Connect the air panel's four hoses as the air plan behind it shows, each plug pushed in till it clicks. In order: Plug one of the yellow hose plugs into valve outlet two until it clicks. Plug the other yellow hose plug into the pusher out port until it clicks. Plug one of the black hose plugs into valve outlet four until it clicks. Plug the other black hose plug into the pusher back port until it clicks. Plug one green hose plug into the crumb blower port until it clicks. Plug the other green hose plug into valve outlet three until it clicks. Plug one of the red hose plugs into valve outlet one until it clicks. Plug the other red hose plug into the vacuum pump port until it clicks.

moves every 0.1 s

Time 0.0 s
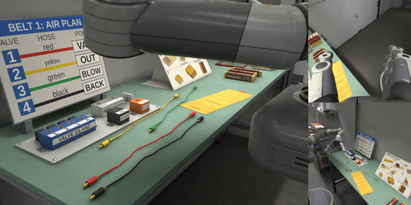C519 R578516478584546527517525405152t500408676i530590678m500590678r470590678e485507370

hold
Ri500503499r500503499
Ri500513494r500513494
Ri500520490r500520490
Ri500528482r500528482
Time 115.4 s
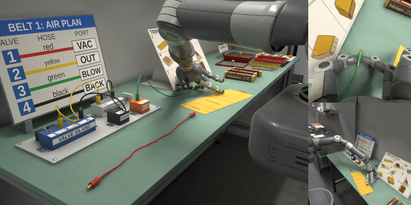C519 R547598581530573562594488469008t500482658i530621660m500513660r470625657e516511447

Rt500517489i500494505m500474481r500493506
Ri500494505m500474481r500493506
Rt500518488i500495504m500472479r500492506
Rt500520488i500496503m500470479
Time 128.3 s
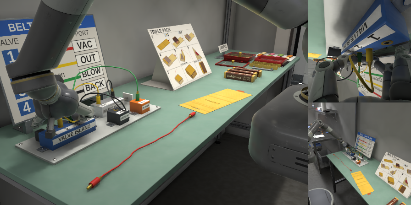C519 R438584457506566575400500508007t500483656i530608670m500514659r470598675e495471366

R500498500
R500498500
hold
R500498500
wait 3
R500498500
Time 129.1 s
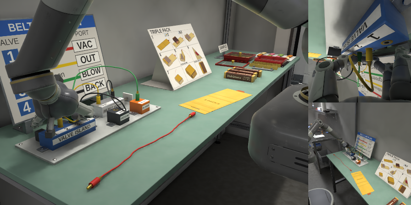C519 R438584457506565575400500508007t500483657i530608670m500513659r470598675e495471366

R500497500
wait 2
Rt500519489m500470479
R500498500t500514492i500504497m500478485r500507496
Rt500502498i500512491m500494495r500518488
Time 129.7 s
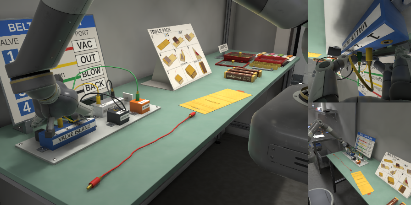C519 R438584457506565575400500508007t500483657i530608670m500513659r470599675e495471366

R500499500t500494501i500511492m500507500r500519488
Rt500492501i500510492m500509500r500516489
Rt500493501i500507493m500510501r500512490
Rm500505501
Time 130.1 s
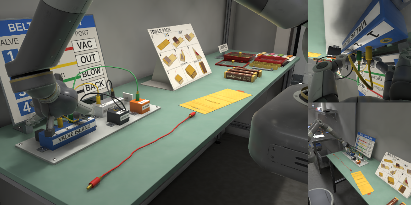C519 R438583457506565576400500508021t500477658i530619662m500521659r470620661e496471366

Rt500499500
Rm500499500r500503497
Ri500505496r500503497
R501501500r500503497
R501502499r500506495
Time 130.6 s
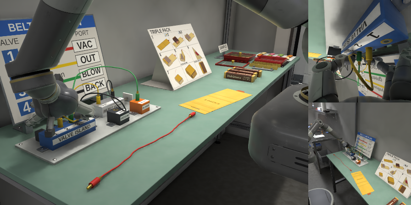C519 R438584457506565575400500508023t500476658i530621661m500522660r470618663e496471366

Ri500504496
hold
hold
R500490499i500504496
